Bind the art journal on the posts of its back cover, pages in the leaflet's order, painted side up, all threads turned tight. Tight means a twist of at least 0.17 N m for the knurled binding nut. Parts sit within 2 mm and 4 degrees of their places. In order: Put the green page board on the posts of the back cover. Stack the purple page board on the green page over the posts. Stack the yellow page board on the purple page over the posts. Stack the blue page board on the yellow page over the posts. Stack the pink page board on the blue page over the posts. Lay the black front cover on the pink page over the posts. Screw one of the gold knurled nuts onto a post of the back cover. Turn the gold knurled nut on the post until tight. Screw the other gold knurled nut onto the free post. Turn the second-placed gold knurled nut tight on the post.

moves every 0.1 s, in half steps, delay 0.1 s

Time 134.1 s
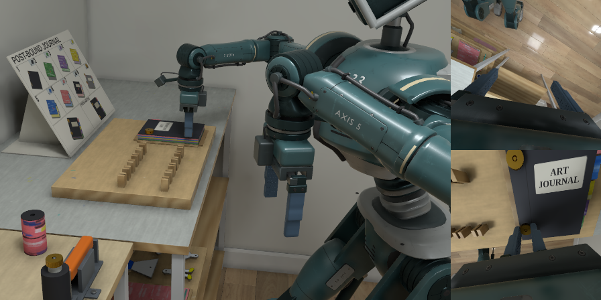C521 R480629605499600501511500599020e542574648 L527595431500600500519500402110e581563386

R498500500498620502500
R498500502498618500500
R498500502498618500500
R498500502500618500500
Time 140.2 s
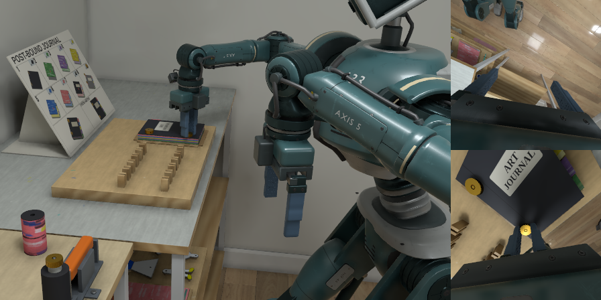C521 R480629605499600501571500570020e542574648 L527595431500600500519500402110e581563386

R500500500498620502500
R500500500500612502500e500494502
R500500500500572500500
R500500502500532500500
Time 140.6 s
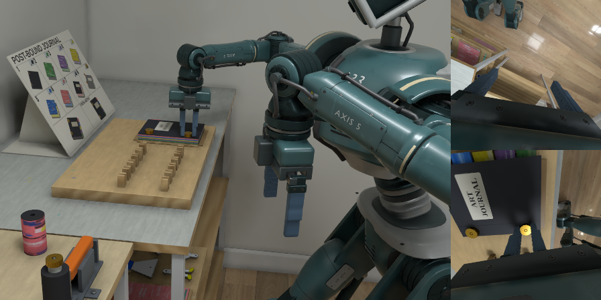C521 R480629605499600501600501496020e542574648 L527595431500600500519500402110e581563386

R500500502
hold
hold
hold
R500500502500502500515
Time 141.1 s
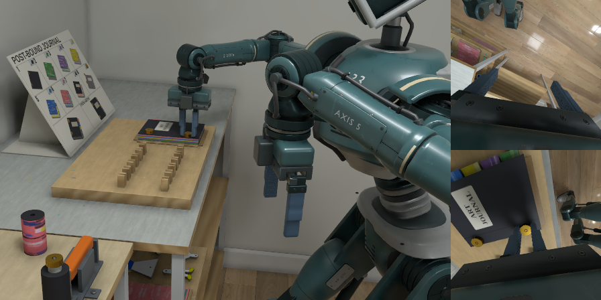C521 R480629605499600500599501483021e542574648 L527595431500600500519500402110e581563386

hold
R500500500
hold
R500490498
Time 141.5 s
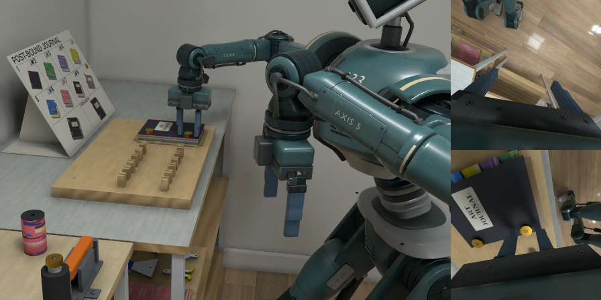C521 R480629605499600500598501483036e542574648 L527595431500600500519500402110e581563386

R500472498
R502448502
R507428510500500500503
R520424523500500500510
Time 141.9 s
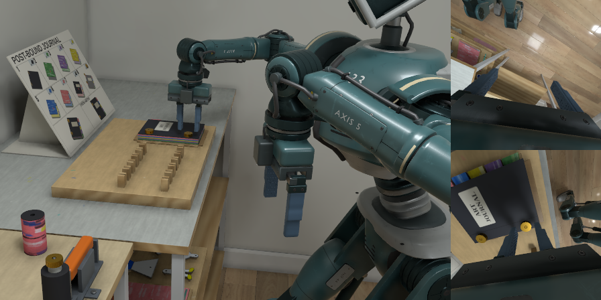C521 R480621605499600500598501483036e543572649 L527595431500600500519500402110e581563386

R535436539
R546450555500500500508
R553456562
R550464556500500500505
